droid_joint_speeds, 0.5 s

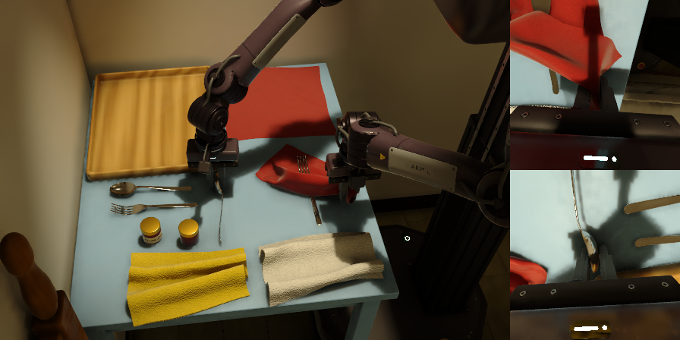R joints 45 -12 -26 6 -19 -51 -41, 531 -50 21, -4 1 -100, 99 -14 -4, 12. L joints 3 23 -58 91 -39 -68 7, 245 42 41, 0 0 -100, -100 0 0, 12. Torso joints 944. Base. Camera 548 810 1039, -8 -65 -75, -99 12 0

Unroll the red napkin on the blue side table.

[-0.02, 0.00, 0.05, 0.00, 0.07, -0.02, -0.09, 0.91, 0.00, 0.00, 0.00, 0.00, 0.00, 0.00, 0.00, 0.92, 0.000, 0.000, 0.000, 0.000]
